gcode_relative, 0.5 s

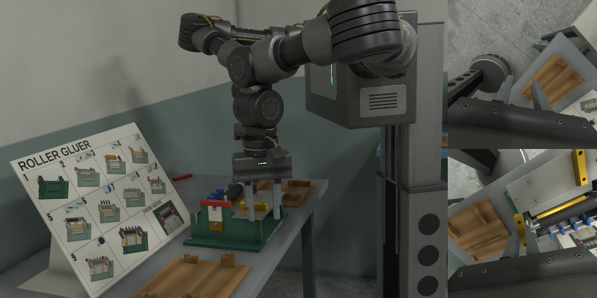R 319 -94 169, 0 -1 -100, 67 74 -1, 13. L 390 401 187, 0 0 -100, 100 -9 0, 38. Base. Camera 570 1337 527, -12 -97 -21, -99 13 -7

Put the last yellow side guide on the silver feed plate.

T1 G91 G1 X-19.2 Y67.9 Z-35.4 A0.0 B0.0 C11.2 S0.0
